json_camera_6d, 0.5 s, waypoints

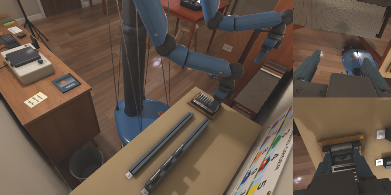R 368 37 925, -5 68 74, -69 50 -51, 49. L 642 -224 984, -5 68 73, -69 50 -52, 94. Base. Camera 739, 5 -68 -73
{"right": {"position": [0.368, 0.037, 0.925], "rotation": [0.719, 0.538, -0.441, -0.693, 0.505, -0.515], "gripper": 0.049}, "left": {"position": [0.642, -0.224, 0.984], "rotation": [0.717, 0.537, -0.444, -0.695, 0.501, -0.516], "gripper": 0.094}, "base": [0.000, 0.000, 0.000]}

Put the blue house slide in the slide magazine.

{"right": {"position": [0.367, 0.044, 0.933], "rotation": [0.719, 0.537, -0.442, -0.693, 0.505, -0.514], "gripper": 0.062}, "left": {"position": [0.642, -0.224, 0.984], "rotation": [0.717, 0.537, -0.444, -0.695, 0.501, -0.516], "gripper": 0.094}, "base": [0.000, 0.000, 0.000]}
